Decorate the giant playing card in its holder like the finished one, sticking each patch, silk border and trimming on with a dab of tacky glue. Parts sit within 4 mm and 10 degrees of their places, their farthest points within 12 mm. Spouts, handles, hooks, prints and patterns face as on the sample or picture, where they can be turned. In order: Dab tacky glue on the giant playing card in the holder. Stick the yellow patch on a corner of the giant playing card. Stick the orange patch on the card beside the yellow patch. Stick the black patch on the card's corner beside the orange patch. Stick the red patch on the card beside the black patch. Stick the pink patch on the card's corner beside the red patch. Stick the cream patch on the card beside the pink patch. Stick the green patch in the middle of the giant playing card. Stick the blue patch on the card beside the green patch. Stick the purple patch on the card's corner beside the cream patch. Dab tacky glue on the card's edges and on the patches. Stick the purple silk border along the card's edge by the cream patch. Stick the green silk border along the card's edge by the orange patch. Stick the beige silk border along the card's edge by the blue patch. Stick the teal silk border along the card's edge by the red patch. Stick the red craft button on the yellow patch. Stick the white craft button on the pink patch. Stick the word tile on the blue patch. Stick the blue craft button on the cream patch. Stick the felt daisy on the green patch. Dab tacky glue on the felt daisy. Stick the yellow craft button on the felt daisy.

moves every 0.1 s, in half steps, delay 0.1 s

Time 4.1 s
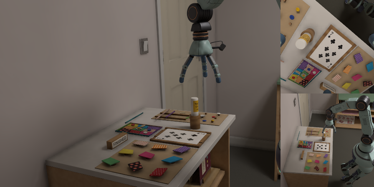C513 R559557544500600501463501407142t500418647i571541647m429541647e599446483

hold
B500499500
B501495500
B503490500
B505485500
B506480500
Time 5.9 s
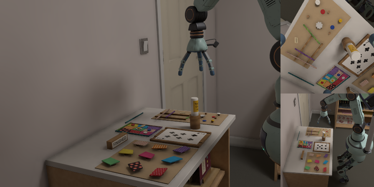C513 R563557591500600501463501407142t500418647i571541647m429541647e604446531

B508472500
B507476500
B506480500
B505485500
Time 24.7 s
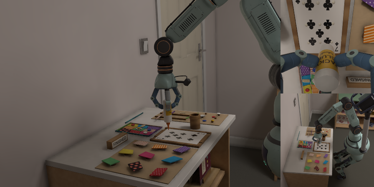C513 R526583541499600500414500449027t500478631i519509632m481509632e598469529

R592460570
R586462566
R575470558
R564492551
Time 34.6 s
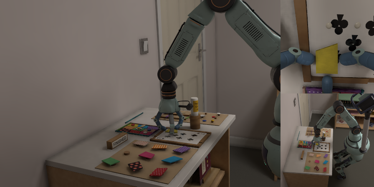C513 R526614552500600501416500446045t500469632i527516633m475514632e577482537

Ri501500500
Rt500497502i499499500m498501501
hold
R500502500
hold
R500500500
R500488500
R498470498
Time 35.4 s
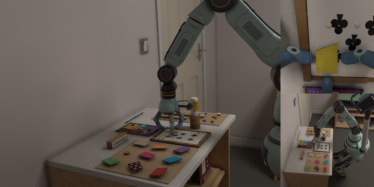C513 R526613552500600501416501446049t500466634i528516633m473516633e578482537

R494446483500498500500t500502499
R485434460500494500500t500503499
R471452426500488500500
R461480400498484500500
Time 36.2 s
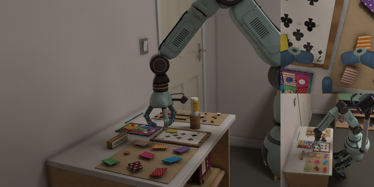C513 R515601525500600501425501434047t500468633i528516633m472516633e579479526

R476522434498490502500
R488532468498494502500
R495524489
hold
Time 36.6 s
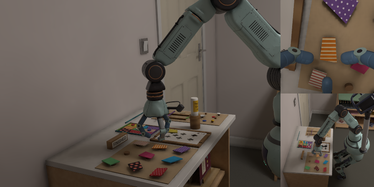C513 R510605510500600501431500428047t500468633i528516633m472516633e573483520

hold
hold
R500518502t500501500i498499499m502499499
R500534502500502500500t500505498i492496496m508496496
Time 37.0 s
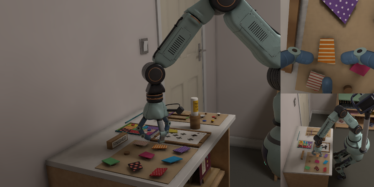C513 R509606510499600500431500428047t500468633i528516633m472516633e572484520

R500536502t500502500i497498499m504498499
R502530500t500506497i492495496m508495496
R500516500t500501500i500500501m500500501
Rt500499500i503502502m497502502
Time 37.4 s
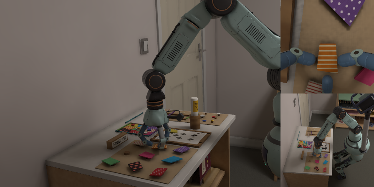C513 R510613510500600500430500428037t500471632i523513630m478513631e569487520

R500500500
Rt500498501
Rt500506501i496498501m504498501
Ri496498500m504497500
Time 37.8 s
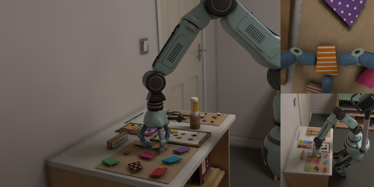C513 R510614510500600500430500428041t500471632i525514632m475514632e569487520

Rt500506500m504497500
Rt500504500i496497500m504497500
Rt500498499i496497500m504498500
Rt500499499i500499500m501500500
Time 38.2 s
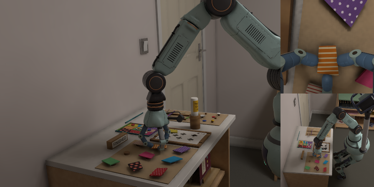C513 R510613510500600500430500428031t500476633i521512633m480511633e569487520

Rt500501498i498499498m503499498
Rm502499498
Rt500503499i496499498m503498498
hold
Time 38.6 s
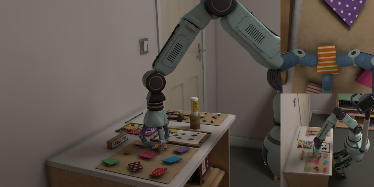C513 R510613510499600500430500428030t500476632i520512632m481511632e569487520

Ri497498499
Rm503499499
Ri498498499
R500498500
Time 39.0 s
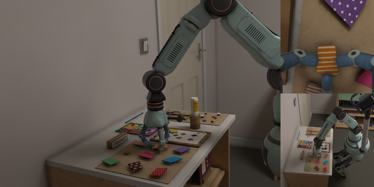C513 R510613510499600500430500428030t500476632i520512632m481511632e569487520

R500486500
R500470500500502500500
R503448504500514500500
R505434509500530500500
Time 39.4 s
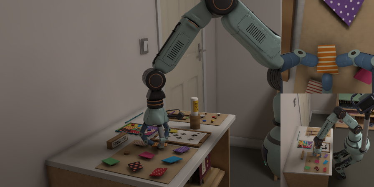C513 R510609510499600500429500430030t500476632i520511632m481511632e573484520

R508452517500556500500
R511478526500578500500
R512496530500586498500
R514500530500588498500
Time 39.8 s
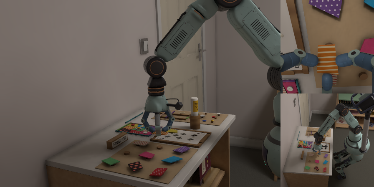C513 R512600515499600500405499469030t500476632i520511632m481511632e578480522

R514502528500588500500
R514502528500588500500
R512500528500586500500
R512500530500588500500
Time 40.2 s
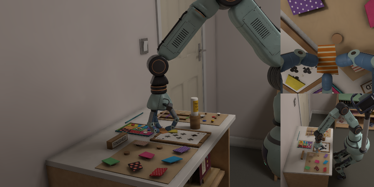C513 R515601521500600500406500533030t500476632i520511632m481511632e579479525

R514500530500588500500
R514502528500590500500
R514502528500590500500
R512500528502588498500
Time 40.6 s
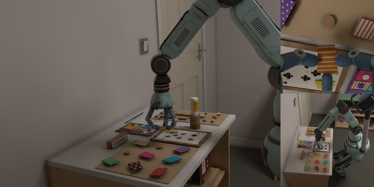C513 R518601527499600500447500585030t500476632i520511632m481511632e581478527

R512500530502588498500
R512500530500588500500
R514500528500588502500
R514500528500588500500
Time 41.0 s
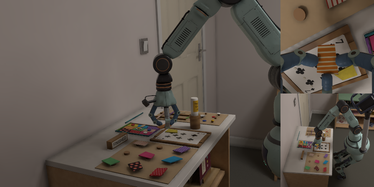C513 R520601533500600500509500600030t500476632i520511632m481511632e583477529

R514500528500590500500
R512504528502588500500
R512516528502584500500m502500500
R511530524500576500500
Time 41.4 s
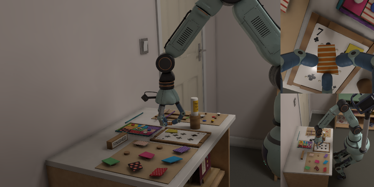C513 R523602540499600501569500573030t500476632i520511632m481511632e584476531

R508544515500548500500
R503552506500522500500
R500542502
R500528500500502500500
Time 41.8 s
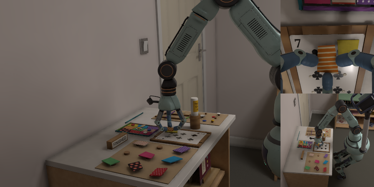C513 R525611542500600500588500548030t500476632i520511632m481511633e578481533

R500512500
hold
R500500500
hold
hold
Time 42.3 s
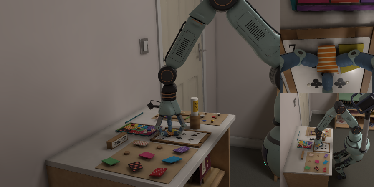C513 R525613542500600500588500548030t500476632i520511632m481511633e577481533

R502500500
R502500500500502500500
R502500500
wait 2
Ri499499500
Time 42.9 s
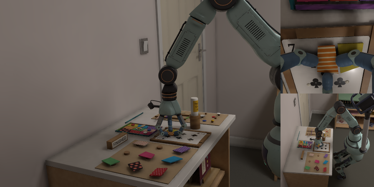C513 R525613542500600500588500547030t500476632i520511632m481511633e578481533

Rt500501500m501500500
Rt500499500i501501500m499501500
Rt500496500i503502500m497502500
Rt500495500i504502500m495502500
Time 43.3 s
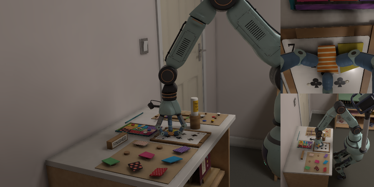C513 R525613542500600500588500547032t500475632i521512632m481512633e578481533

Ri504502500m496502500
hold
Ri503501500
Ri502501500
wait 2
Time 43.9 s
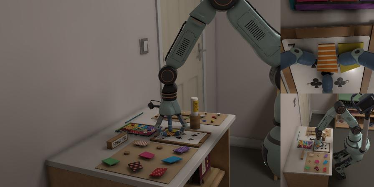C513 R525613542500600500588500547041t500471632i525514632m477514633e578481533

hold
R500488500t500496501i505503503m494503501
R498472498i506504503
R494450487500498500500t500497501i503502501
R488438472500496500500m498501500
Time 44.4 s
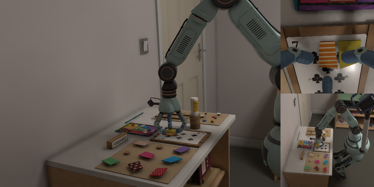C513 R525608541499600501588500548050t500467633i530517634m472516634e581478532

R471452442500492500500i498499499
R455474415500488498500
R447492400500484498500
R445498396498484500500
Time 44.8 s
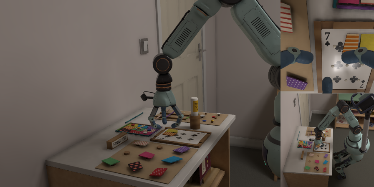C513 R516600525500600501584499555049t500467634i529516634m472517634e580478526

R447500398498486502500
R447500398498486502500
R447502398500484500500
R447502398500484500500
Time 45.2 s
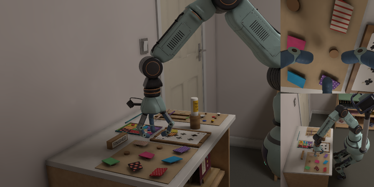C513 R505601503500600501577499564049t500467634i528516634m472517634e572484517

R447502398498484502500
R447500400498484502500
R450504407498486500500
R458510420498488500500
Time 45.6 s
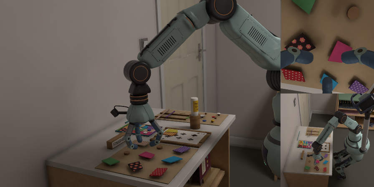C513 R493601481500600501569500572049t500467634i528516634m472517634e564494507

R473522448
R487528476500498502500
R497520494500498502500
hold
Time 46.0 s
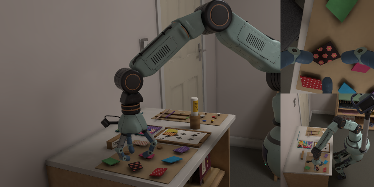C513 R490606474500600501566500575049t500467634i528516634m472517634e560499502

hold
R500500500
R500504500
R500518502
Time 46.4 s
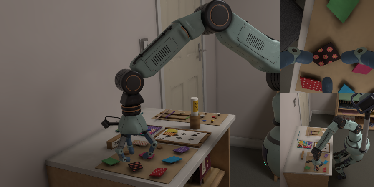C513 R490606474499600500566500575049t500467634i528516634m472517634e560499502

R498532502
R498536502
R500532500
R502518500
